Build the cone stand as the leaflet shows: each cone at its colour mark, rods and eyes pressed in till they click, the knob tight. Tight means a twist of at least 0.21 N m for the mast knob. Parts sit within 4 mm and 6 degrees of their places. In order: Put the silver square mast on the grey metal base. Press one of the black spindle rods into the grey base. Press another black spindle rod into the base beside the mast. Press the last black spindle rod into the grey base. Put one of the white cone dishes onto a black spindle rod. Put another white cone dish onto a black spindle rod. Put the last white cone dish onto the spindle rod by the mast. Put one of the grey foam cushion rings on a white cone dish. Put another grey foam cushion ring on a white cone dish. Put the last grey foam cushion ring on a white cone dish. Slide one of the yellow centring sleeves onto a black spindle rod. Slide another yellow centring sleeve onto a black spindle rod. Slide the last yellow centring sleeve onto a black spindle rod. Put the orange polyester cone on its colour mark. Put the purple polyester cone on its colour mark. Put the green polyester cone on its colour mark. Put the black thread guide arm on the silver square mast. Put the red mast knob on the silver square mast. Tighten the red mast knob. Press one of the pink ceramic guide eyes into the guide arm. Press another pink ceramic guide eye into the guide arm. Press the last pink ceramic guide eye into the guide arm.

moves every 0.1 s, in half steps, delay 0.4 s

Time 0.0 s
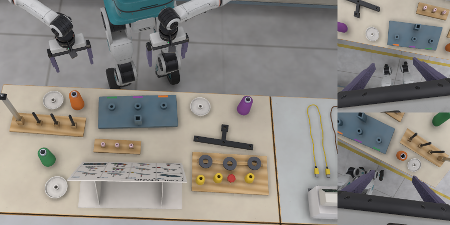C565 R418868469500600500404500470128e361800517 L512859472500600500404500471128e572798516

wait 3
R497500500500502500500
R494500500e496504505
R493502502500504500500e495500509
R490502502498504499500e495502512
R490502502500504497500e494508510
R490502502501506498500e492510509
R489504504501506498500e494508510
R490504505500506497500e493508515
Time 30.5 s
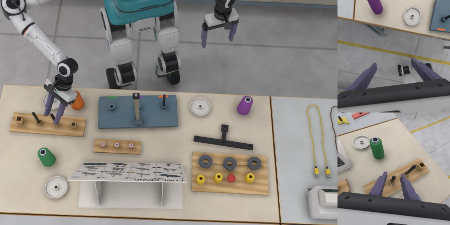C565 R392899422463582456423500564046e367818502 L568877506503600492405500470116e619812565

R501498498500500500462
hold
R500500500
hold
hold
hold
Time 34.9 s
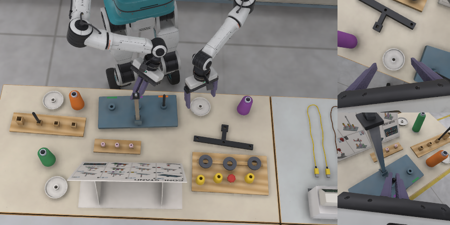C565 R479892442464582456423500564011e432814471 L551907450508599485412500453116e588825520

R500520500
R500520500
R500518500
hold
hold
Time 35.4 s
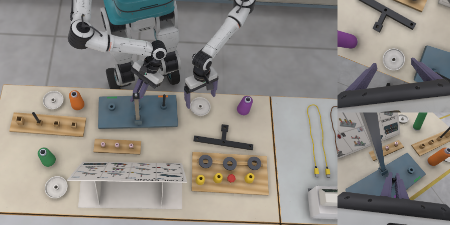C565 R478897442464582456423500564011e432816471 L551907450508599485412500453116e588825520

hold
R499504502
R497500500
R497498500
hold
hold
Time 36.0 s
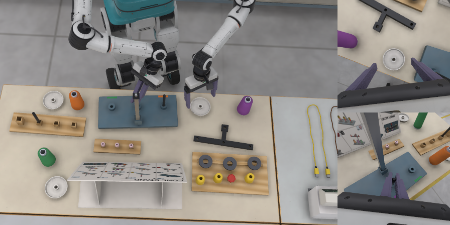C565 R479899442464582456423500564011e433817471 L551907450508599485412500453116e588825520

R499498502500500500525
hold
hold
R500498500
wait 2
R505490504
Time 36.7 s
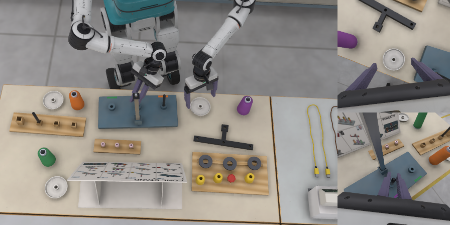C565 R478899442464582456423500564036e432817471 L551907450508599485412500453116e588825520

R512474513
R517460523
R519452524500498500500
R510446519
R494440510503500500500e488460505
R464444499e465440510
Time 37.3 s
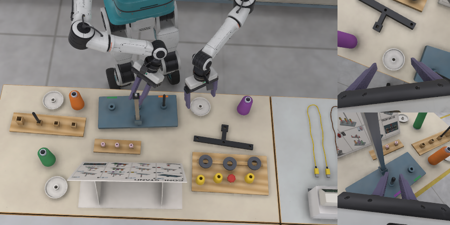C565 R480894444464582456423500564036e434814471 L551907450508599485412500453116e588825520

R429456487500502500500e433450511
R406474484500504500510e412474512
R396490483502504501500
R395500482500506503500
R395504482499506502500
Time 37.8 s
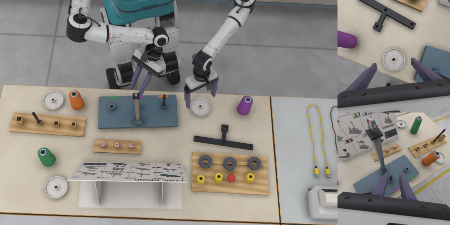C565 R477879447465583456422500563036e426802473 L551907450508599485412500453116e588825520

R394508483
R392510485500504500500
R395512485502506501500
R396512483500506503500
R396512483499506502500
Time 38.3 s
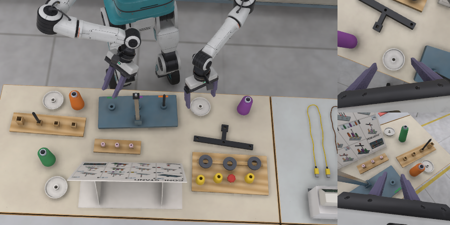C565 R451878442463582457425500566046e403802477 L551907450508599485412500453116e588825520

R394512483
R395512482500504500500e435522561
R396512480499506502500e445520558
R396512480
R395512482499504502500
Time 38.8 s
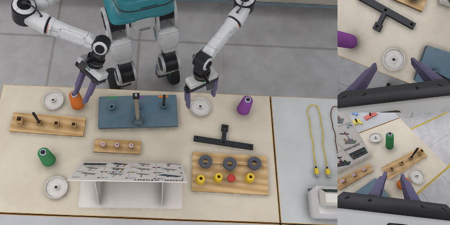C565 R418881437461583459428500569046e374810494 L551907450508599485412500453116e588825520

R405510482500504500500
R424508485500504500500
R450504491
R477502496
hold
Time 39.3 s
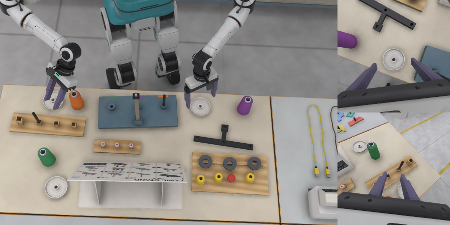C565 R389885432459582461431500572046e361817510 L551907450508599485412500453116e588825520

hold
hold
hold
R494518492
R485536484
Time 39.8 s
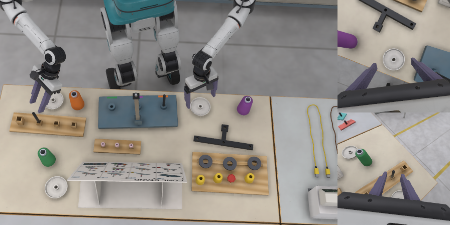C565 R380886430459582461432500573046e360819513 L551907450508599485412500453116e588825520

R480544480
R480544480
R481540482
R483534483
R486528486
R489522491
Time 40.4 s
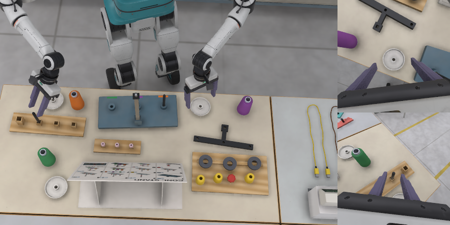C565 R376893427459582461432500573046e361819511 L551907450508599485412500453116e588825520

R494512495
hold
hold
R500498500500500500462
hold
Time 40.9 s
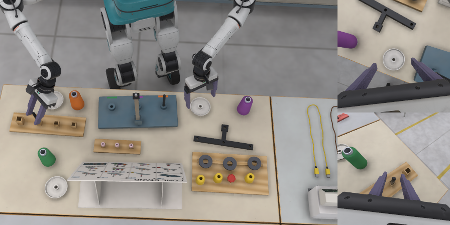C565 R373901423459582461432500573046e362820508 L551907450508599485412500453116e588825520

R500500500
hold
hold
hold
hold
hold
